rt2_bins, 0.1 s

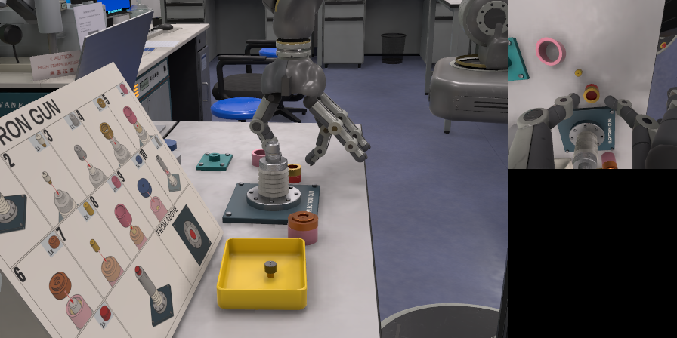R 388 366 55, 0 0 -100, -100 -5 0, 44, tips 0 -35 176, 30 124 157, 0 33 178, -30 125 157. Camera 109 1430 427, 30 -89 -34, -95 -31 -2

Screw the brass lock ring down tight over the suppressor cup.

0 128 128 123 128 128 128 181 128 128 128 128 128 128 128 128 128 128 128 128
